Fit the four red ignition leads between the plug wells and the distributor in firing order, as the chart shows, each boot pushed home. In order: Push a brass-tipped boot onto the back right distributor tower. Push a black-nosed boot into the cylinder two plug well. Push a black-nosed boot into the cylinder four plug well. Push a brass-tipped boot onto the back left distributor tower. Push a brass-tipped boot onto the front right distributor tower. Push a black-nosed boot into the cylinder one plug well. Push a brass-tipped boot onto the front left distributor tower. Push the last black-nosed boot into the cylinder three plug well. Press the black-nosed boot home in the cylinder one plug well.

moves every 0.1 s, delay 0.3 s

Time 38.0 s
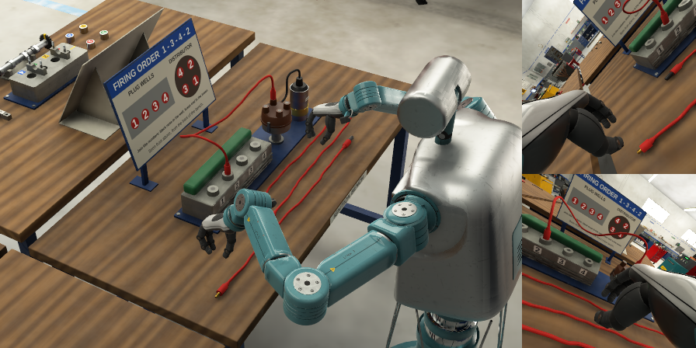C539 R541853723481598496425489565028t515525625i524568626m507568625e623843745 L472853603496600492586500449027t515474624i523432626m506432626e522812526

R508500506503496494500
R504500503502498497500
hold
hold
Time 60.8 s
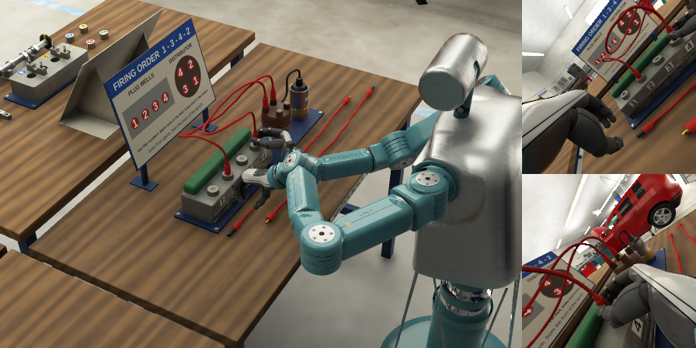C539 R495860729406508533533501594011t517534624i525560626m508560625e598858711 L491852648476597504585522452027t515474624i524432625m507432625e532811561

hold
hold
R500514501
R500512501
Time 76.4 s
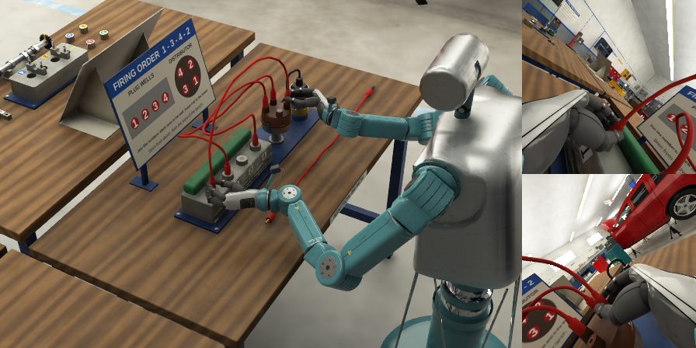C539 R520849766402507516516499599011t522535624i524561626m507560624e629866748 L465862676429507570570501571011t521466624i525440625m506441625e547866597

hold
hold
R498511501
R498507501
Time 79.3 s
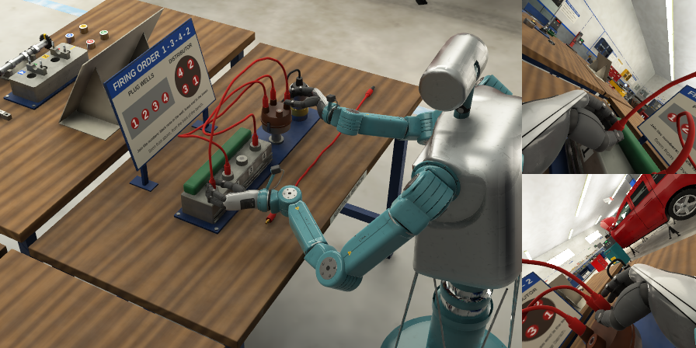C539 R520848766402510516516500599024t515527624i524567625m507566625e629866749 L465863676429508570570501572011t521466624i525440625m508440625e547867597

hold
R499496500t500501500i500498500m500499500
R499491500t500504500i500495500m500496500
Rt500504500i500495500
R498499501t500504500i500495500m500496500
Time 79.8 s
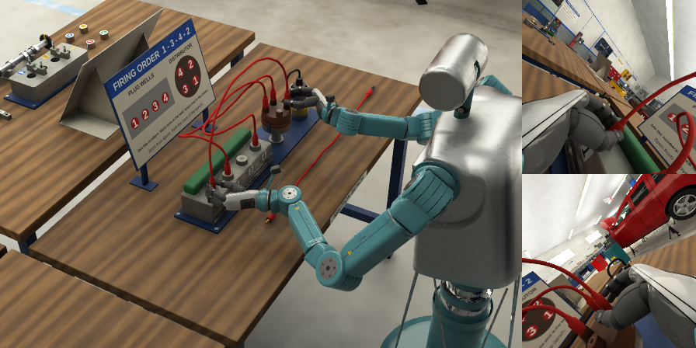C539 R519849766402510516516500599024t515527624i524567625m507566625e629866748 L465863676429508570570501572011t521466624i525440625m508440625e547867597

Rt499504500i500495500m500496500
Rt500499500i500494500m500496500
Rt500501500i500498500m499500500
Rt501513496i498494498m499496498
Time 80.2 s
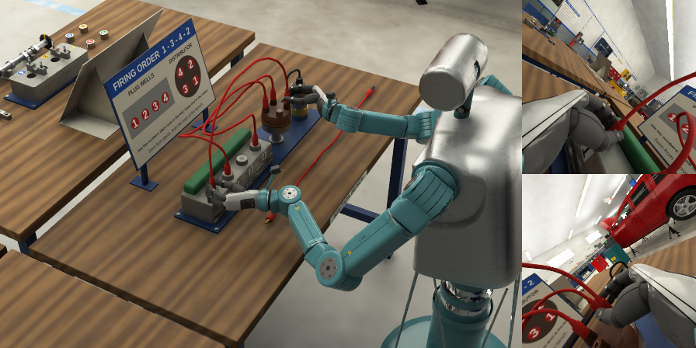C539 R520846766402510516516501599017t516531624i524562625m507563625e628865749 L465863676429508570570501572011t521466624i525440625m508440625e547867597

Rt503526491i497490496m499491496
Rt504533485i497485493m499486493
Rt504531486
Ri497483493m500486493
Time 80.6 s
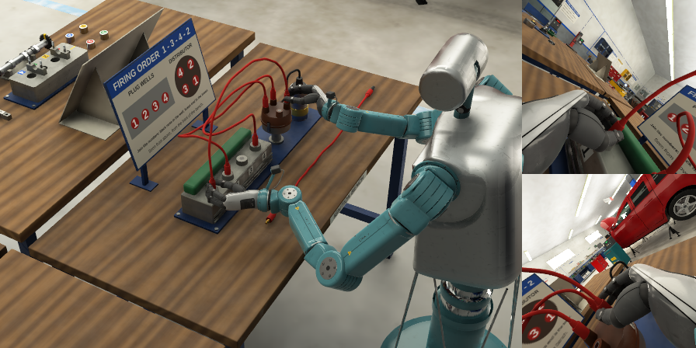C539 R520846766402510516516501599015t515530625i524559626m506561625e628865749 L465863676429508570570501572011t521466624i525440625m508440625e547867597

hold
hold
hold
R498504501
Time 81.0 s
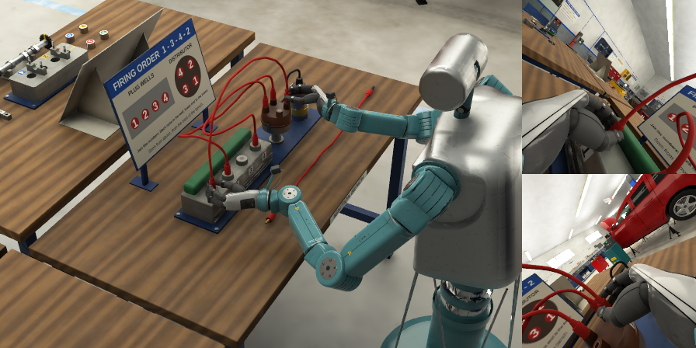C539 R520846766402510516516500599011t515534624i524559625m506560625e628865749 L465863676429508570570501571011t521466624i525440625m508440625e547867597

R498508501
R498510500
R498513500
R498516500
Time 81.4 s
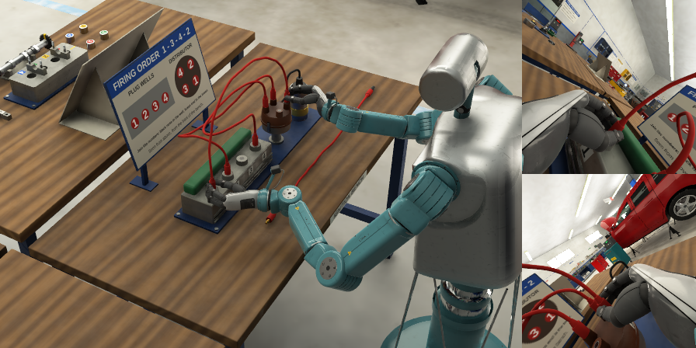C539 R520846766402509516516500599011t516534624i524560626m508560624e628865749 L465863676429508570570501571011t521466624i525440625m508440625e547867597

R498517500t500529487
R498517500t501530487
Re502500501
hold
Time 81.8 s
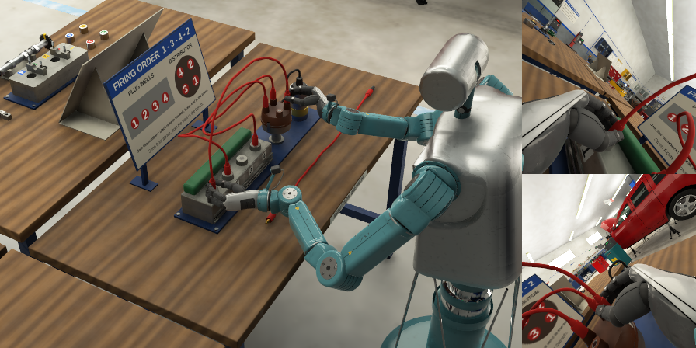C539 R520847766402508516516500599011t519534624i524560626m508560624e629866748 L465863676429508570570501571011t521466624i525440625m508440625e547866597

hold
hold
R497509501 L499508501
R497506501 L499504501e504504502
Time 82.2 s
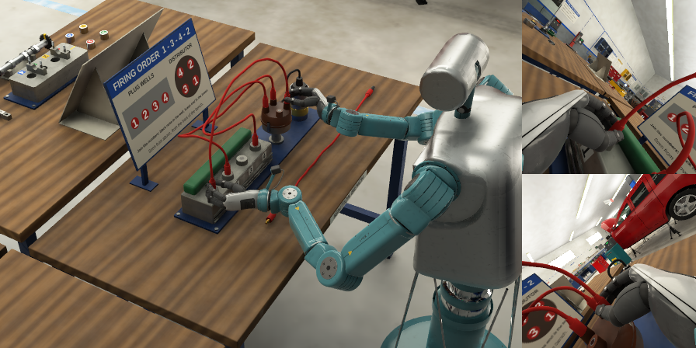C539 R520848766402508516516500599011t519534624i524560626m508560624e629866748 L465863676429507570570501571011t521466624i525440625m508440625e547866597

R498502501 L499500501e506505503
R498500501 L499496501e504504503
R498500501 L499496501
hold
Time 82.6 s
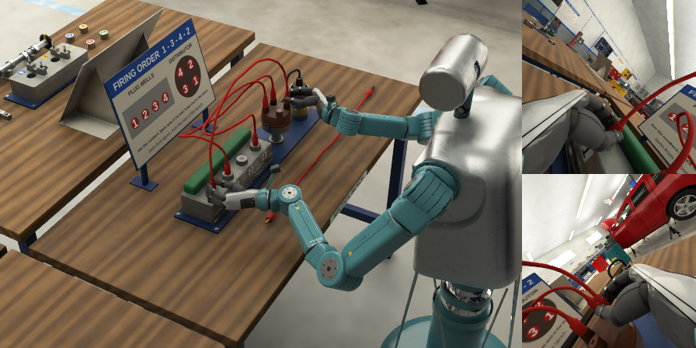C539 R520848766402509516516500599011t518534624i524560626m508560624e629866749 L465862676429509570570501571011t520466624i525440625m508440625e548867597

hold
hold
hold
hold
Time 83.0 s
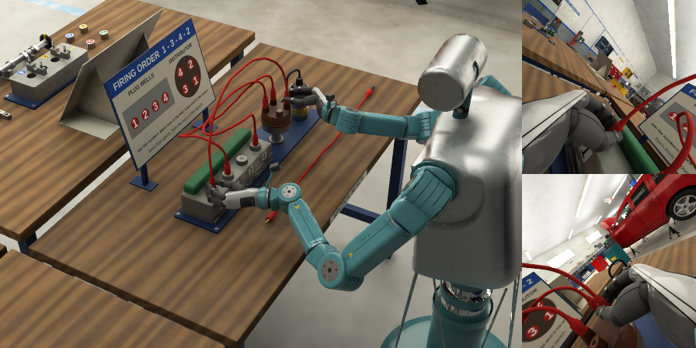C539 R519847766402510516516500599011t517533624i523560626m508560624e628865749 L465862676429510570570500571011t518466624i524440625m507440625e549868598

Lt503469486
hold
hold
R499502500t502522492i498488496m498490496 L500499500t502477491i498511496m499511495
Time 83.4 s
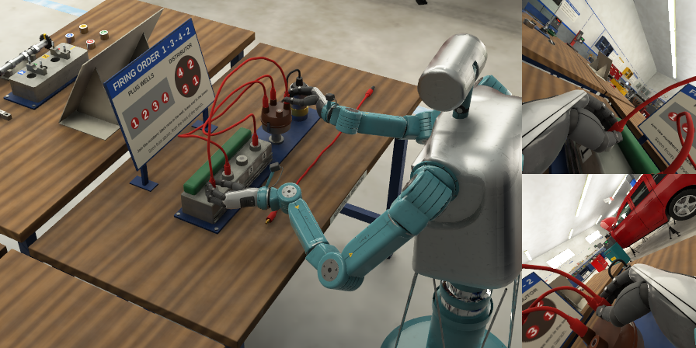C539 R519847766402510516516500599011t517533624i523560626m508560624e628865749 L465862676429510570570500571011t518466624i524440625m507440625e549868598

R499503500t501507498i500496499m499497499 L500500500t500493498i499503499m500503499e505503503
Rt500499500i500501500m500501500 Lt500501500i500499500m500499500
Rt500499500i500501500m501501500 Lt500501500i500498500
Rt500499500i499502500m501502500 Lt501501500i500498500m500498500
R500502500t500498500i500502500m500502500 L500502499t501501500i500498500m500498500
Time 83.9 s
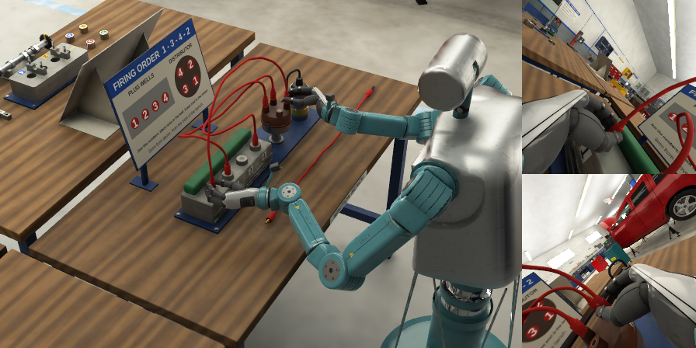C539 R519847766402510516516500599013t517532624i524560626m507560625e628865749 L465862676429509570570500571013t518468624i524440625m507440625e550869598

R507500499t499494500i500507500m500506500 L504501496t500505500i500494500m500494500
R515498498500500499500m499506500 L509500492t499506500e510507494
R523494494499500497500t498496500m499504501 L515498487499500499500t498505500e518513492
R530491492498500495500t499499500i500501500 L521496483498500497500t498502500m499498500e519512487
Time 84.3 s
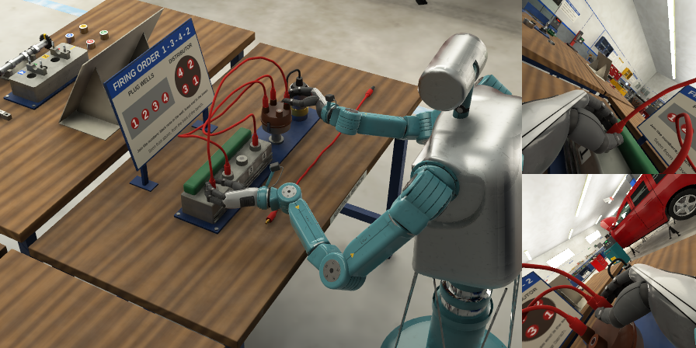C539 R519848766402510516516500599018t517530624i523563626m508563625e628865749 L465861676429509570570500571018t518470625i524437625m507437625e550869599

R533489494498497488500t499500500i500500499m499500500 L527492480495500494500e513506480
R532490498499493482500 L531489481492502491500t499499500e506500477
R525496508504489479500 L528492487487506491500e498494477
R518502517508487479500 L521497494483510493500e491489478
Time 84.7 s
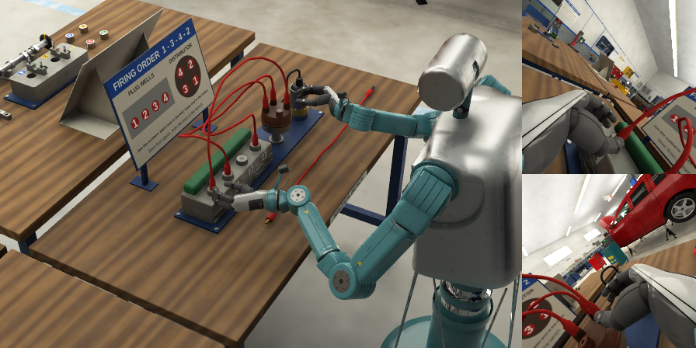C539 R530846763403517515516501599028t516525624i523568626m507568626e635866751 L473860670429513569570500571028t516475625i524432625m507432625e556873595

R515504522510485480500 L514501500481512495500
R515504522510485481500 L510502502481513497500
R515504522509485481500 L509503503481514498500
R514505522509485481500 L509503503481514498500
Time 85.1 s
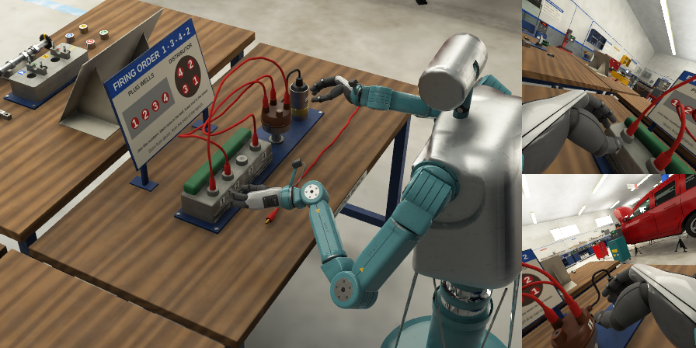C539 R541846767410545503499491600027t515525624i523568625m506568625e645858763 L484858665439535571577505563027t515474625i524432625m506432625e556871585

R513505522510485481500 L508503503482513497500
R513505522510485481500 L508503503482513497500
R514505522509485481500 L508503504481514497500e483481494
R514505521509485481500 L508503504481514497500e483481497
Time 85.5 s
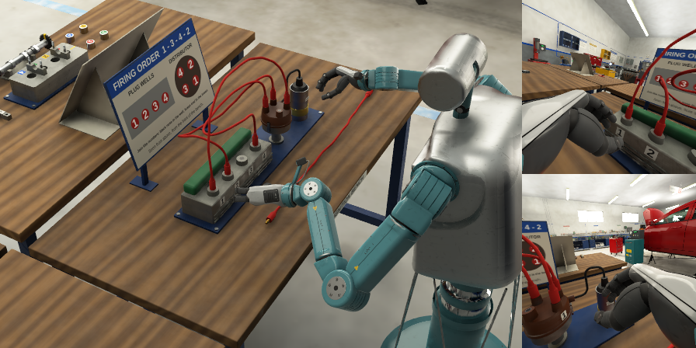C539 R548849776427568492472481594028t515525624i523568625m506568625e656844773 L488860666455557568588518543027t515474625i524432625m506432625e550864579

R513505521510485481500 L509503504482513498500e484483500
R514506522510485481500 L509503505482513498500e486485503
R518509526510485481500 L508503505482514497500
R522510531510485481500 L508503505482514497500
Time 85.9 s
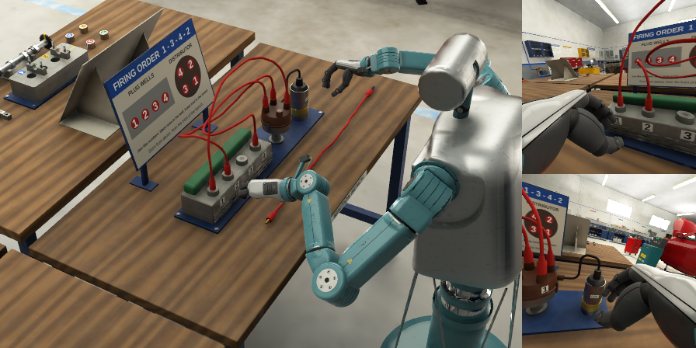C539 R554852786451587490447480582028t515525624i523568625m506568625e662832778 L493862667470577557596523519027t515474625i524432625m506432625e543857576

R526512535509486483500 L509504505481513497500
R529514539507489485500 L509503505481513497500
R531515540506491488500 L510503505482514498500
R531514540505492491500 L510504506482514498500
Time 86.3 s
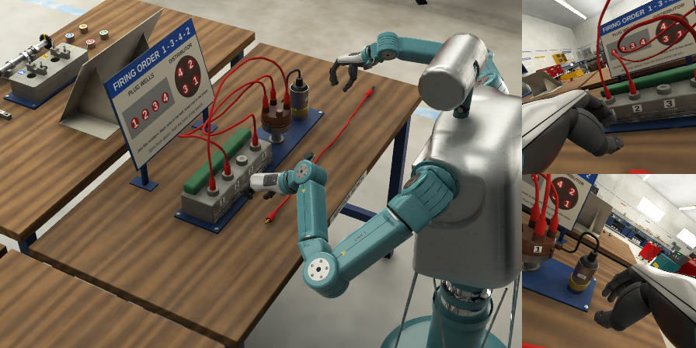C539 R563856798479598496425486565028t515525624i523568625m506568625e664826779 L497864669483591539598521493027t515474625i524432625m506432625e538851579

R531514539504494493500 L509504506482512498500e487485516
R530514538504495493500 L508504506483511497500e488485516
R527512533504496494500 L507503504486510498500e492490514
R522510527503497496500 L506503503489508498500
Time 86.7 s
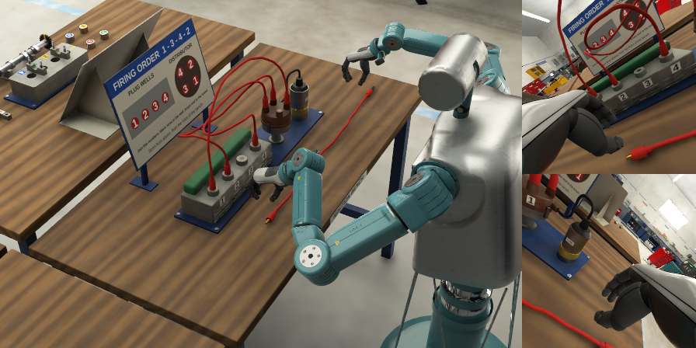C539 R577862815495600502416495554028t515525624i523568625m506568625e668822780 L501866670492599515594512469027t515474625i524432625m506432625e533846585

R516507519502497497500 L504502502492506499500
R510505513501498497500 L503501502495504499500
R505503506
L500501500499501500500
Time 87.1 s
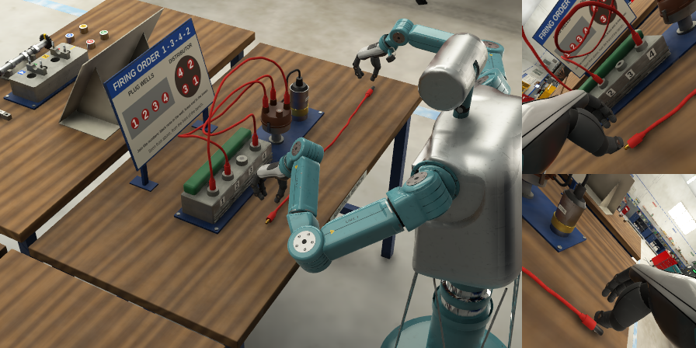C539 R588867829502600507413499549028t515525624i523568625m506568625e671821779 L504868671496600496589502455027t515474625i524432625m506432625e529842591

hold
L500500500
hold
hold
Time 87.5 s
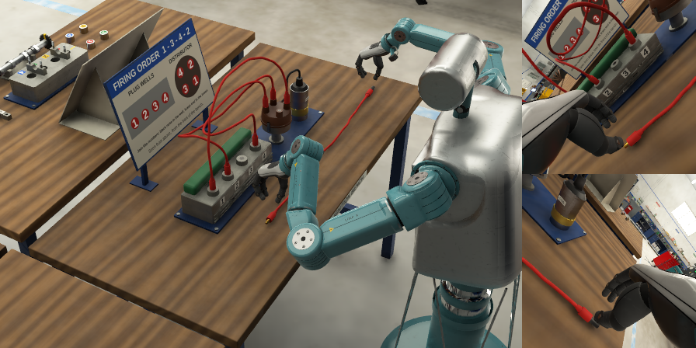C539 R590868831504600507412500548028t515525624i523568625m506568625e671822779 L505868671496600492588500452027t515474625i524432625m506432625e528841593

R501499500
R501498500
hold
L500500501
hold
L500499500
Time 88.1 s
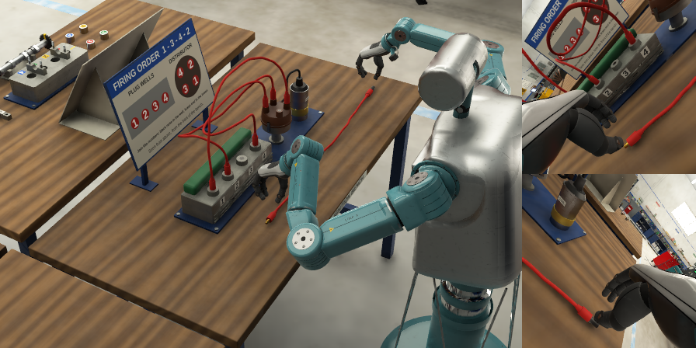C539 R590868831504600507412500548028t515525624i523568625m506568625e671821779 L505868671496600492588500452027t515474625i524432625m506432625e528841593

R500503500 L500502500
R501508499 L500507500
R501514499 L501515500
R501520500 L501521500
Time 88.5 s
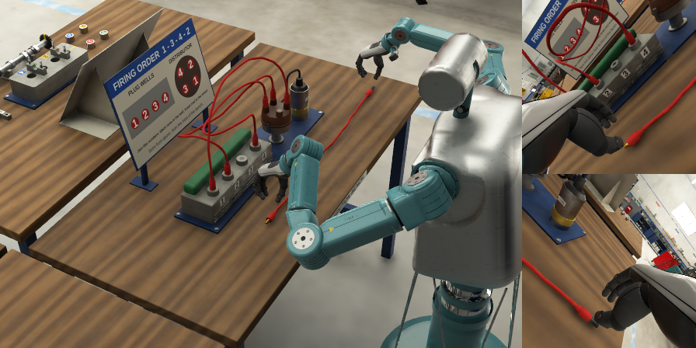C539 R590868831504600507412500548028t515525624i523568625m506568625e671821779 L505868671496600492588500452027t515474625i524432625m506432625e528841593

R500524500 L500523500500499500500
R500524500 L500523500
R501520500 L500520500
R501516500 L500516500
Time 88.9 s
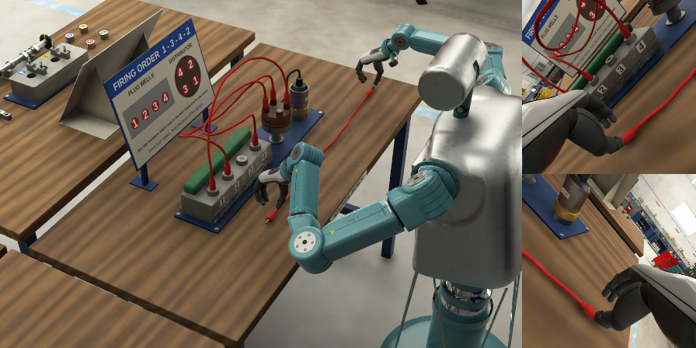C539 R591875831504600507412500548028t515525624i523568625m506568625e671823779 L505875672496600492588500453027t515474625i524432625m506432625e529843592

R500513500e499501500 L500514500
R500512500 L500512500
R500508500 L500508500
R500504500
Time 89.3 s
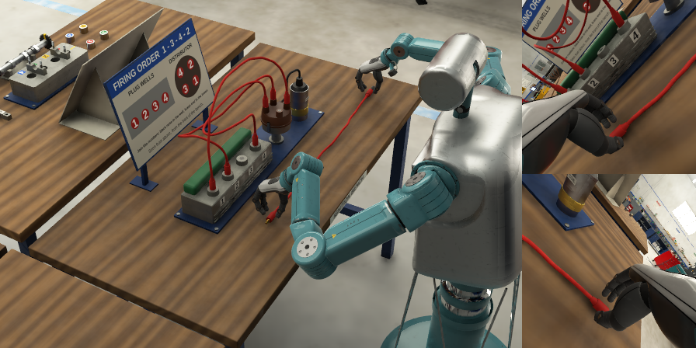C539 R591883831504600507412500548028t515525624i523568625m506568625e671825778 L505883672496600492588500453027t515474625i524432625m506432625e532847591

hold
L500501500
hold
Li499500500
Rt500502500i501499500m500498500 Lt500497500i499502500m500502500
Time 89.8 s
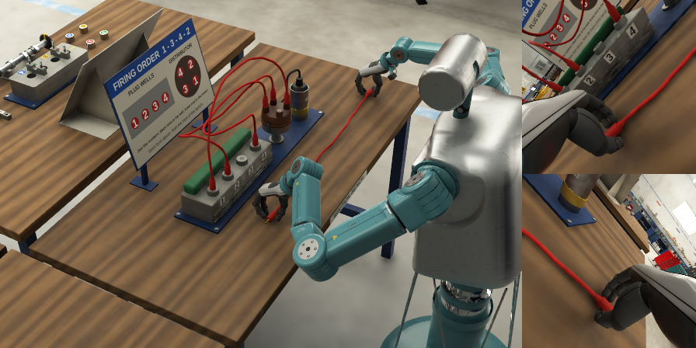C539 R591886831504600507412500548027t515525624i523568625m506568625e670826778 L505885672496600492588500453027t515474625i524432625m506432625e532848591

Rt500505500i500496500m500496500 Lt500494500i500505500m500505500
Rm500496500 Lm500505500
Rt500505500i500496500m500496500 Lt500495500i500506500m500505500
Rt500504500i500496500m500496500 Lt500495500i500506500m500505500
Rt499504500i500496500m500496500 Lt500497500i500506500m500505500
Rt499500500i500496500m500501500 Lt500496499i500503499m500502499
Rt500504499i500499500m500498500 Lt501485495i499507497m500506497
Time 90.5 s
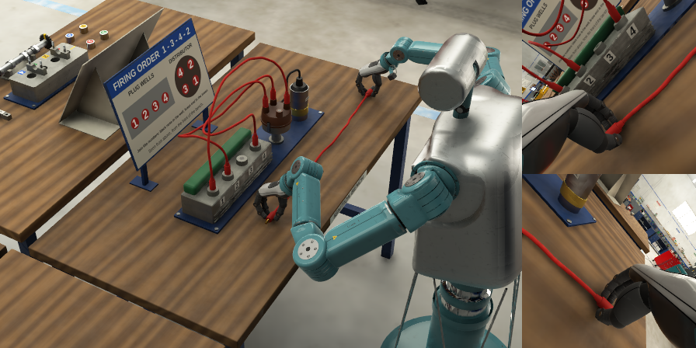C539 R591886831504600507412500548019t516530624i524564625m506563625e670826778 L505885672496600492588500453017t515469625i524436626m506437625e532849591

Rt501515495i499495498m499494497 Lt502475490i498511495m499510494
Rt503524491i498491496m499489495 Lt503472488i497513495m499513494
Rt503527489i498488495m499487494 Lt503474489i497514495
Lm500514494
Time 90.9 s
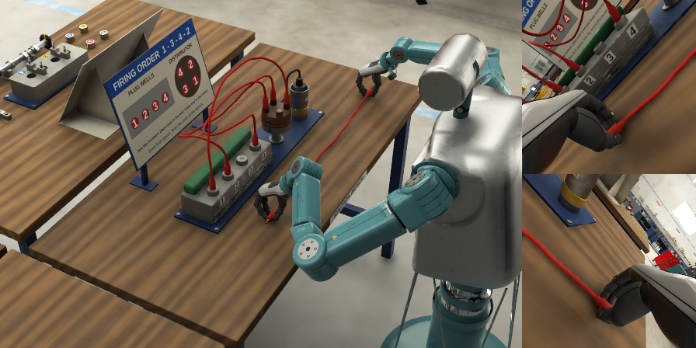C539 R591885831504600507412500548016t515531625i524562625m507562625e670826778 L505885672496600492588500453014t515467625i524439626m506439626e532848591

Rt503525490 Li498515495
Ri498488496
hold
L500500500
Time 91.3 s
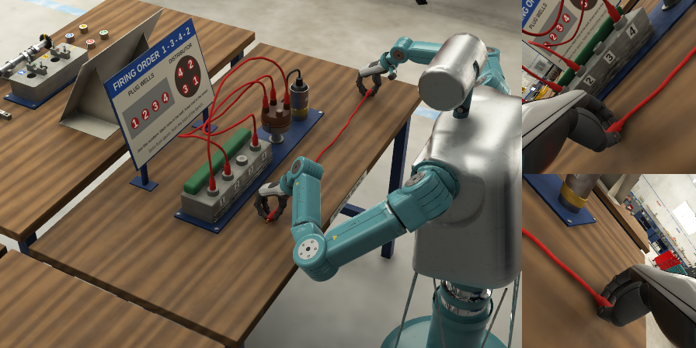C539 R591886831504600507412500548012t516534624i524562625m506561625e670826778 L505885672496600492588500453012t515465624i524439625m506439625e532849591

R500494500 L500494500
R500486500500501501500 L500486500501499500500
R498476499496506506500 L498476501508495500500
R497469498491511512500 L497470501515490499500e498494491
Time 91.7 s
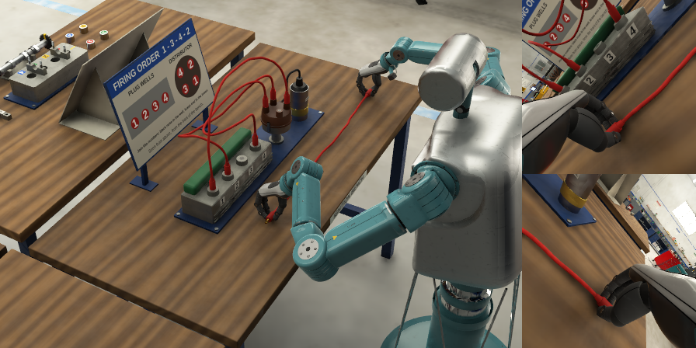C539 R591886831504600507412500548012t516534624i523562625m506561625e670826778 L505885672496600492588500453012t515465624i525439625m507439625e532848591

R495467497489514516500 L496468501519487498500
R495468497488515517500 L496468502521485498500
R495470497487516518500 L496469503521485498500
R495471496487516518500 L496470503521485499500
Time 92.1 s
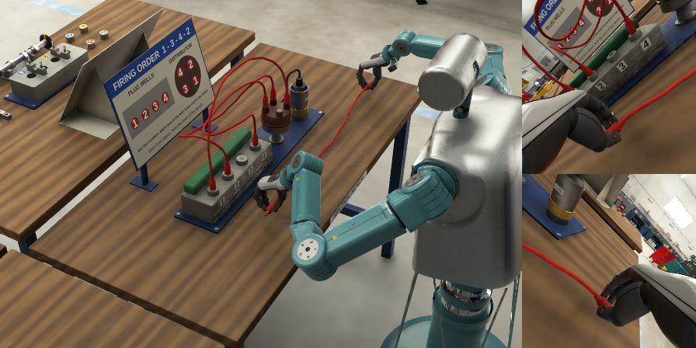C539 R590876830496600501417496555012t516534624i523562625m506561625e673823779 L505876672497600503592504460012t515465624i525439626m508439625e532847589

R494473496488515517500 L496473503521484499500
R494476496488515517500 L496477504521484499500
R493481495487516518500 L497482506521485499500
R492486494487516518500 L497486507521485499500
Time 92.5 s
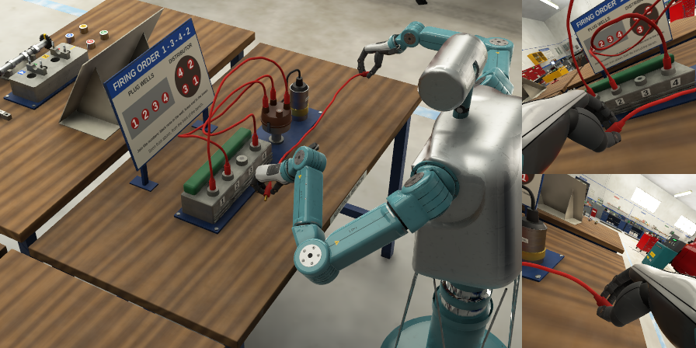C539 R587863828469594487434488574012t516534624i523562625m506561625e679818778 L503863674495594533598511484012t515465624i525439626m508439625e533848586

R492491494488516518500 L498491508521485498500e510515505
R491494494488515517500 L498494509521486498500
R492495494489512514500 L498496508517488499500
R494497495491509511500 L498497506513490500500
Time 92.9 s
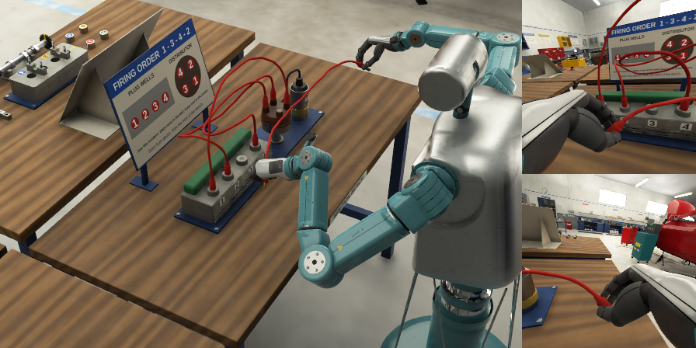C539 R582854826442579481457489589012t516534624i523562625m506561625e683813776 L501854678486580559599510511012t515465624i525439626m508439625e536853587

R495498496493508510500 L499497505511492500500t504474489m498514493
R495498496494508509500t502524490 L500498505511493499500
R495497496494508509500 L499498505511492499500
R495497497493509509500 L499498505510492500500
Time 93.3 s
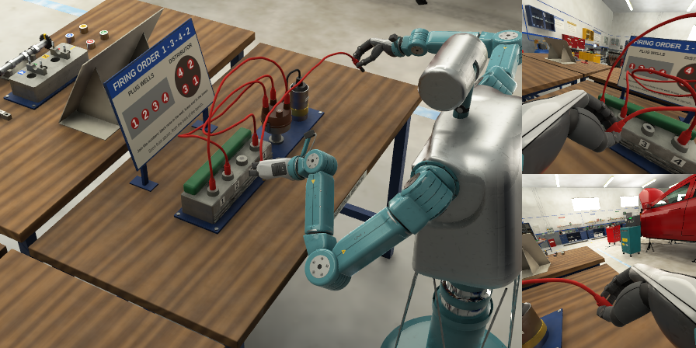C539 R578851824424563483475497597012t516534624i523562625m506561625e685811776 L500851681475563574595503530011t515466624i525439625m508439625e540859591

R495498497493509509500 L499497506510492500500
R494498496493508509500 L500498507511493499500e507508511
R491496491493509509500 L505496519513495498500e508508519
R488494486493510509500 L511494533515497498500e510509531
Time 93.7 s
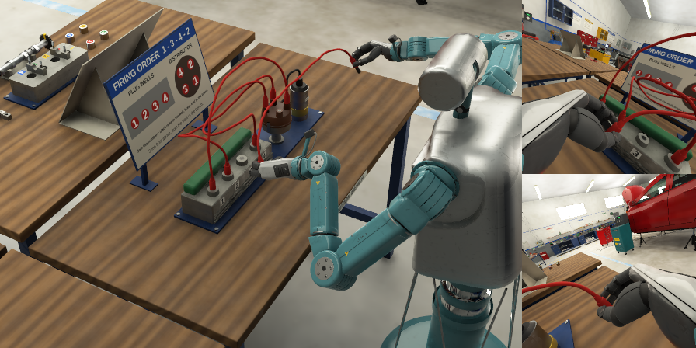C539 R576849822415551487487503599012t515534624i523561625m506561625e685812776 L499849684467551579591496541011t515466624i525439626m507439625e544864595

R490494486495508506500 L517492543512503498500e508505535
R493496488498505503500 L522493547507509498500e505500533
R493496490499502501500 L524493547504511498500e501495530
R494497490499501500500 L524493547504512498500e493488526
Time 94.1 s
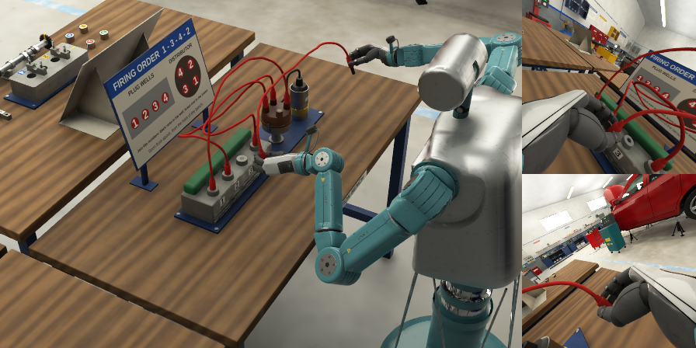C539 R572847819408538495499512599012t515534624i523561625m506561625e684814776 L501847692461536585588486546011t515466624i525439626m507439625e548867604

R494497490500502499500 L523494548504513498500e492486525
R494497489500502499500 L522494548503513498500e498489527
R494497490 L522494548503512499500e502490529
R494498490500501499500 L521494549504512500500e504490528
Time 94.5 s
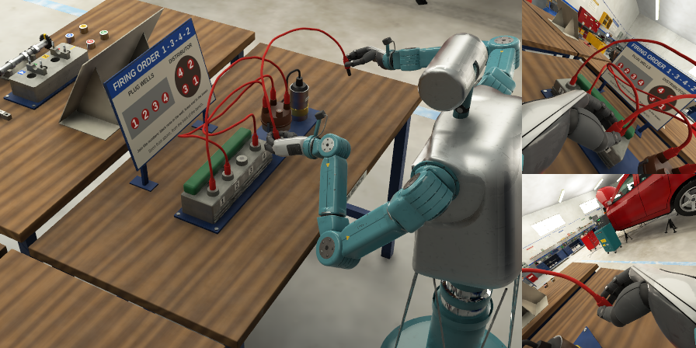C539 R569845814407536498504515599012t515534624i523561625m506561625e683816776 L511844713475530592593480531011t515466624i524439626m507439625e548865617

R494498490 L512496548505512503500e503490524
R494497490500501499500 L500498545507510507500e502490520
R494497490500502499500 L485500535509506511500
R494497490 L475502525509502514500
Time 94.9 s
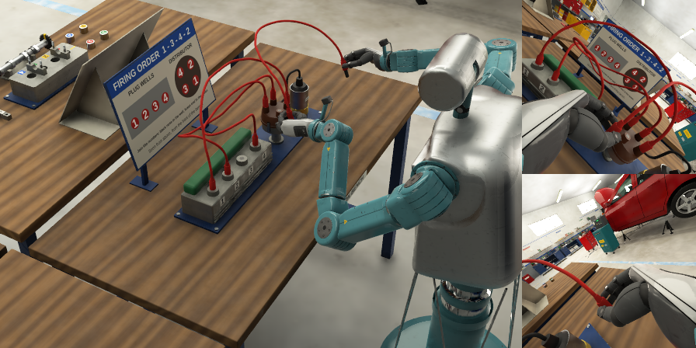C539 R567844810407537501507515599012t515534624i523562625m506561625e681819777 L521841735493525597596477513011t516466624i524439626m507439625e548860629

R495498492500501499500 L476504516507501513500e498495505
R497499495 L482504509505500510500e494493502
L489502504503500505500e496495500
R500499499
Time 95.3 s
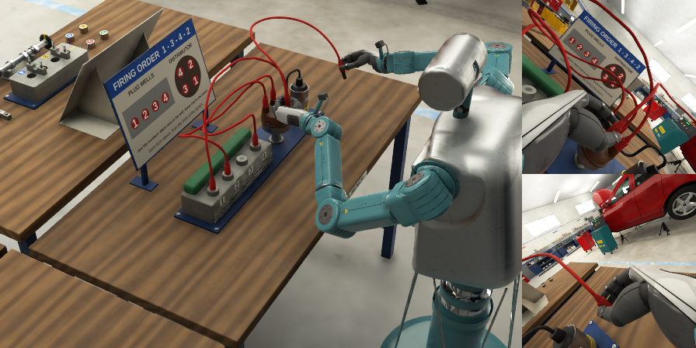C539 R564843805408539503509515599012t515534624i523562625m506561625e678822777 L516840751499514599600491502011t516466624i524439626m507439625e549857637

hold
hold
hold
hold
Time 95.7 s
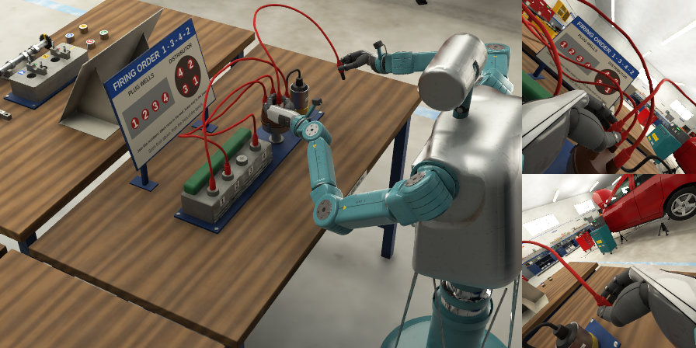C539 R563843804408539503510515598012t515534624i523562625m506561625e677823777 L512841754499509600600500501011t516466624i524439626m507439625e548855637

R500500500
hold
hold
hold
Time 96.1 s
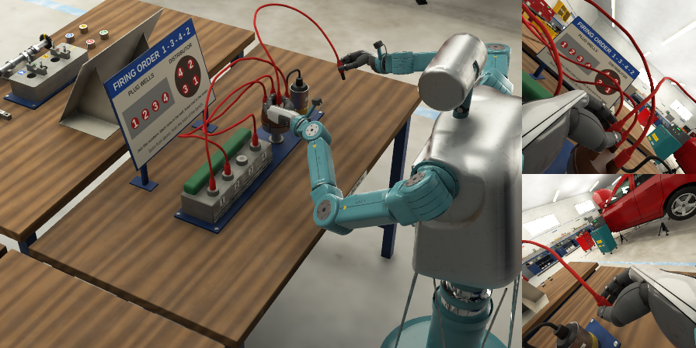C539 R563843804408539503510515598012t515534624i523562625m506561625e677823777 L512841754499509600600500501011t516466624i524439626m507439625e548855637

hold
hold
hold
L501502500502500501500
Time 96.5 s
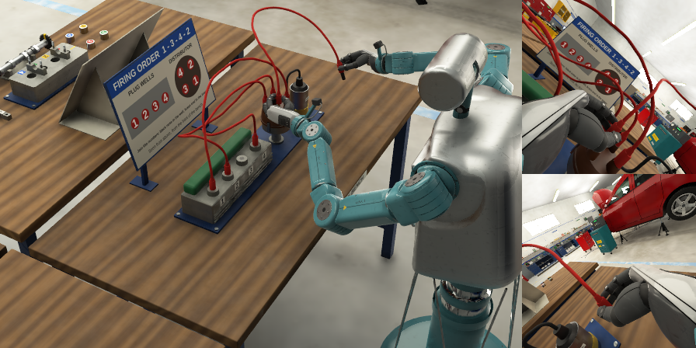C539 R563843804408539503510515598012t515534624i523562625m506561625e677823777 L511841754499509600600500501011t516466624i524439626m507439625e548855637

L502505500504500501500e504505499
Ri498487495 L502507500503500501500e503504498
L501506500e502503499
L500508500e503503499
